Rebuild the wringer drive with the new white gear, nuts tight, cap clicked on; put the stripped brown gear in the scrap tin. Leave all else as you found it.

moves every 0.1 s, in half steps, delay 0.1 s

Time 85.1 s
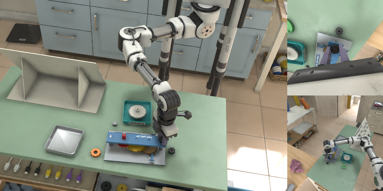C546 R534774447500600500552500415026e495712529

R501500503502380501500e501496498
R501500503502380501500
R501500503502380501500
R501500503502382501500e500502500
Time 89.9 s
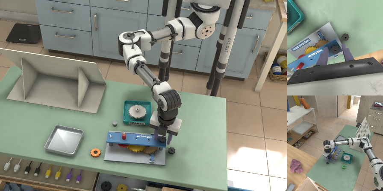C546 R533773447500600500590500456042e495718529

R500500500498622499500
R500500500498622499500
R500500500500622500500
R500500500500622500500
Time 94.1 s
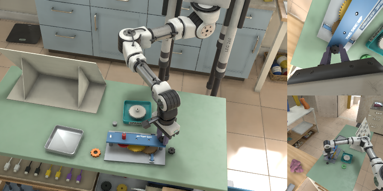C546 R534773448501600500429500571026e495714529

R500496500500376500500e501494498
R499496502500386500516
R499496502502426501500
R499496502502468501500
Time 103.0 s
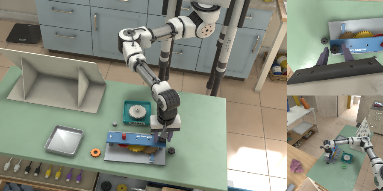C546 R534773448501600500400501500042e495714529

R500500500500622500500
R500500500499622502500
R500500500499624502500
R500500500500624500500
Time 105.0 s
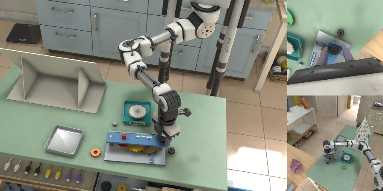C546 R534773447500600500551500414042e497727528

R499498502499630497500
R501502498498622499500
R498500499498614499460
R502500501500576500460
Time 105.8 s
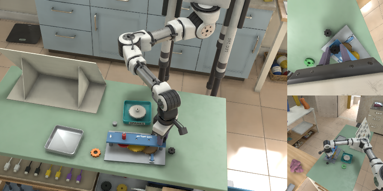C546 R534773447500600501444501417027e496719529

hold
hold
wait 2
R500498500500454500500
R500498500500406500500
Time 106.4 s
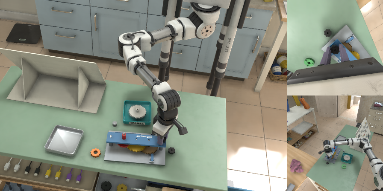C546 R534773447500600500445501416026e496719529

R500498500500378500500
R499498502500378500500
R499498502502378501500
R499498502502378501500
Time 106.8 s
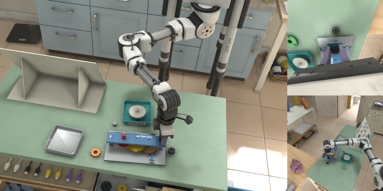C546 R534773447500600500523500403026e496720529

R500498500502378501500
R500498500502378501500
R500498500502378501500
R500498500502376501500
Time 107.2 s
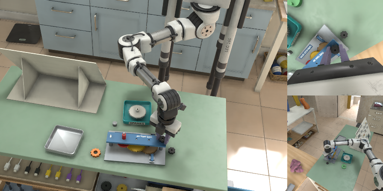C546 R534773447501600500588500452026e496722529

R500498500502376501500
R500498500502378501500
R500498500502378501500
R500498500502378501500
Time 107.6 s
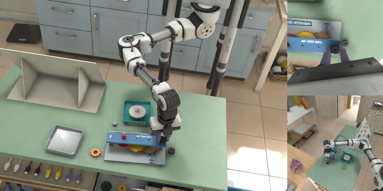C546 R534773447501600500594499534026e496722529

R500498500502378501500
R500500500502378501500
R500500500502376501500
R500500500502376501500
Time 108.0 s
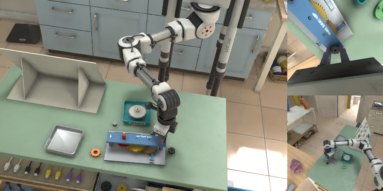C546 R534773447501600500537499593026e496723529

R500498500502378501500
R500498500500378500500
R500500500500378500500
R500500500502376501500
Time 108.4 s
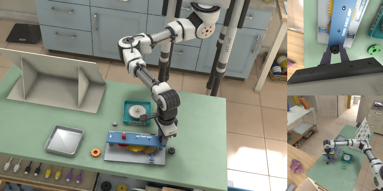C546 R534773447501600500455500589026e496724529

R500500500500378500500
R500500500500378500500
R500500500500378500500
R500500500500384500516
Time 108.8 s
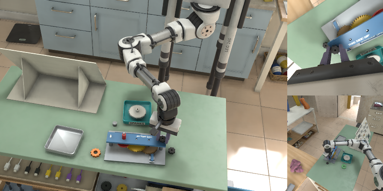C546 R534773447501600500403500525026e496724529

R500500500500424500500
R500500500500468500500
hold
hold
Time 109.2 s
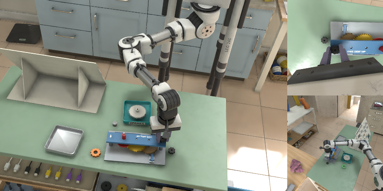C546 R534773447501600500402501481031e496724529

hold
hold
hold
R499500502499546502500
R499500502499594502500
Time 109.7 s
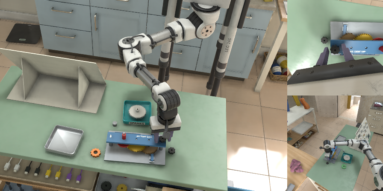C546 R534773447501600500402501483042e496724529

R500500500500620500500e501506498
R501500498500622500500
R500500500500622500500
R500500500500622500500e503512499
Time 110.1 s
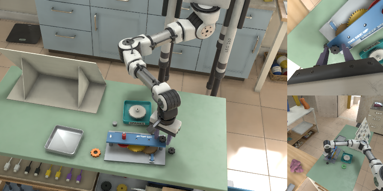C546 R534773447500600500419500559042e496726528

R500500500500622500500
R500498500500624500500e499492502
R500500500500624500500e495482504
R497500501499622502500e495484504
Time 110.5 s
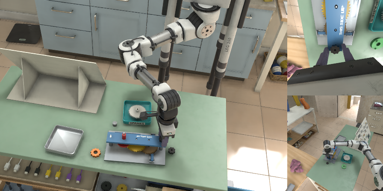C546 R534772447500600500491500600042e497727528

R500500500500622500500
R500500500500622500500e502506497
R501500498500622500500
R500500500499622502500
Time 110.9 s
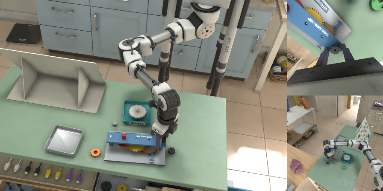C546 R533773447500600501569499573042e496726528

R500500500498622499500e501510503
R500500500498622499500e495478504
R500500500500624500500
R500500500500624500500e499490497
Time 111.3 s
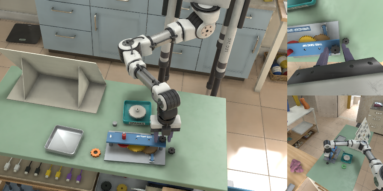C546 R533773447500600500600500497042e496726529

R502500501500622500500
R500500500500622500500
R500500500500622500500e503512499
R500502500500622500500
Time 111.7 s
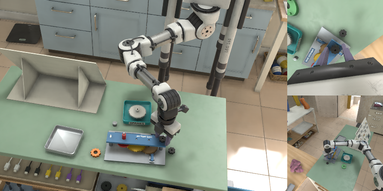C546 R534773447500600501564500423042e496727528

R500500500499622502500e497484501
R500500500499622502500e495480504
R497498501499622502500e497484501
R500500500498614499460
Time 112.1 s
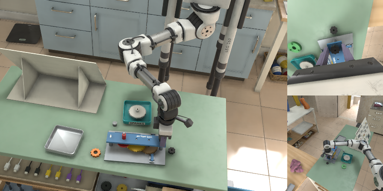C546 R533772447500600501485501401042e496725528

R500502500498576499460
R500500500498532499460
R500498500500506500500
R500500500500500500469
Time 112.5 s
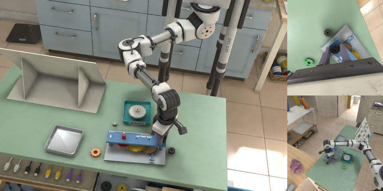C546 R533773447500600500444500417027e496727529

hold
hold
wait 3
R500500500500456500500e499492502
R500498500500410500500
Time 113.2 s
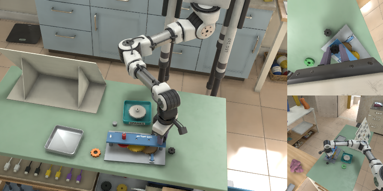C546 R533773447500600500445500417026e496727529

R500498500502384501500e499482497
R500498500502384501500
R500498500502384501500e499486497
R502498501502384501500
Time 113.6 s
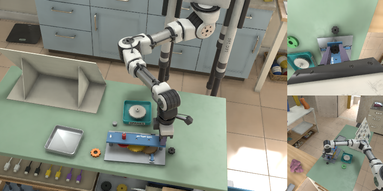C546 R533773447500600500519500402026e496724529

R502498501502382501500e499490502
R502498501502382501500
R501498503502382501500e500490500
R499498502502384501500
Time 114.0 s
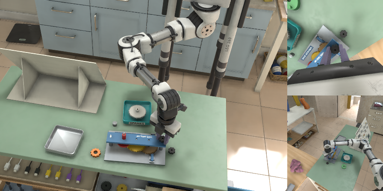C546 R534773447501600500584499446026e496723529

R499498502502384501500e499486497
R499498502502384501500
R499498502502382501500e500486496
R499498502502382501500
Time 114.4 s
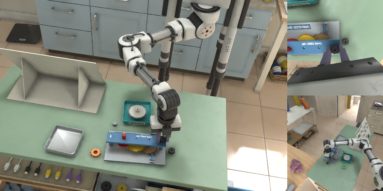C546 R534773447501600500597499523026e496722529

R499498502501382503500
R499498502501384503500e500494500
R497498501501384503500
R497498501501384503500e500490500
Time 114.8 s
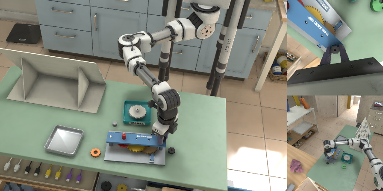C546 R534773447501600500550499586026e496721529

R498498499501382503500
R498500499502382501500e499492502
R498502499500384500500
R498500499500384500500e498494503
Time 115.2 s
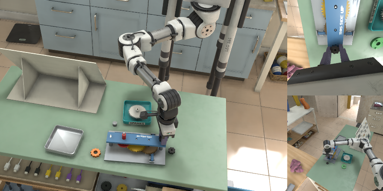C546 R534772448500600501472499596026e496719529

R498498499500384500500
R498498499500390500500e499492502
R498500499500428500500
R498500499499470502500
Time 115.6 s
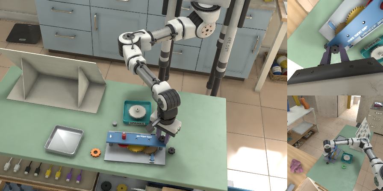C546 R534772448501600501413500550026e496719529

hold
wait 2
R499496497
R499492497
R498492499
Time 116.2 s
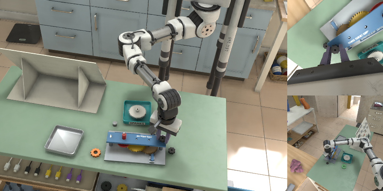C546 R534772448500600501410500545026e496718529

hold
hold
hold
R501488498500500500500
R504480500500502500500
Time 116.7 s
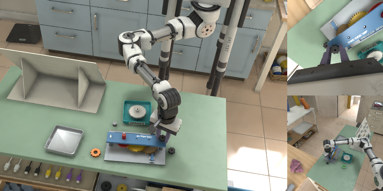C546 R534771448500600500411500545026e495718529

R522476501500510500500
R545486502500522500500
R564512502500530500500
R571540501500534500500e514516476
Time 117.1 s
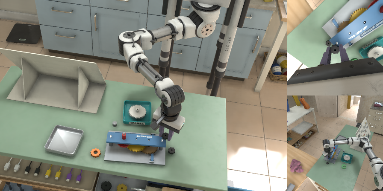C546 R538767448500600500414500551026e496716527

R571560501500534500500
R562566501500532500500
R548568500498524499500
R531566502500516500500
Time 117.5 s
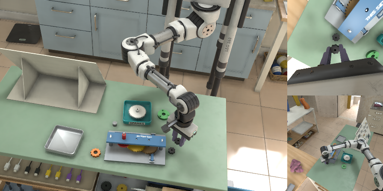C546 R551777448500600501428499569026e500721522

R516552500500508500500
R504536500
R498520499
R498510499500500500516
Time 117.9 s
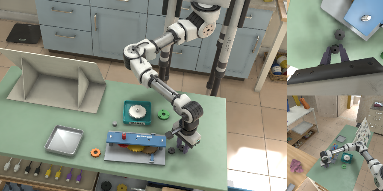C546 R556788448500600501433499575026e502728520

R500504500
hold
hold
hold
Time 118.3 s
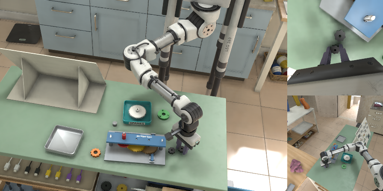C546 R555789448500600501433499575030e502728520

hold
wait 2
R500482500e497484501
R497460501500502500524e494472503
R484434500498506499500
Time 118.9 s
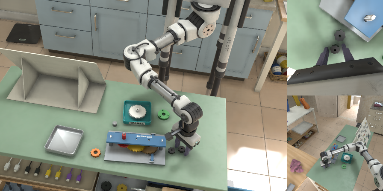C546 R555789448500600501433499575042e502728520

R465424501500514500500
R439424502500522500500
R420434503500530500500
R404450503500536500500e474474545
